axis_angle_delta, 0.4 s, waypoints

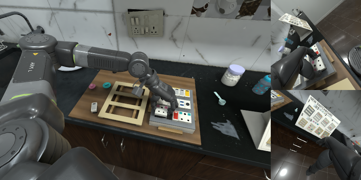R 307 -464 225, 0 0 -100, 97 24 0, 96, tips 15 -12 123, 21 106 124, 4 106 125, -13 107 122, -28 104 102. L 389 169 88, -2 0 -100, -41 91 0, 43, tips 14 -17 124, 24 -75 125, 7 -76 125, -10 -43 56, -22 -41 51. Base. Head 38 44. Camera 70 49 539, 54 44 -72, 61 -79 -2

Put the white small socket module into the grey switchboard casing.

right position: 0.0 0.0 0.0; thumb: 0.0 0.0 0.0; index: 0.0 0.0 0.0; middle: 0.0 0.0 0.0; ring: 0.0 0.0 0.0; little: 0.0 0.0 0.0
left position: 0.0 0.0 -1.1; rotation: 0.36 0.93 -0.03 0.1; gripper: 2.8; thumb: 0.4 -3.4 -1.0; index: -0.2 1.6 -0.3; middle: -0.1 1.6 -0.4; ring: 0.0 0.0 0.0; little: 0.0 0.0 0.0
base: 0.0 0.0 0.0
head: -0.1 0.0
